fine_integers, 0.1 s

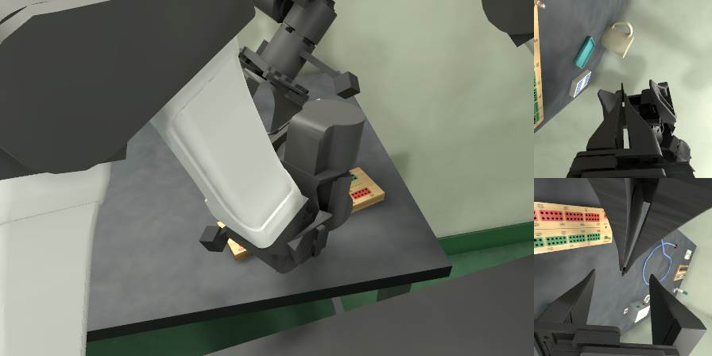R 423 39 136, -15 68 -72, -7 71 70, 75. L 399 40 137, 99 -8 -15, 17 54 82, 3. Camera -69 132 502, 73 -16 -67, -28 -96 -8
42264,3942,13610,1908,-28039,-11304,7500,39927,4033,13654,9010,15177,6618,305

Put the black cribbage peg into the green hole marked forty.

42261,3810,13613,1989,-28047,-11296,7499,39914,4047,13559,9084,15232,6576,0
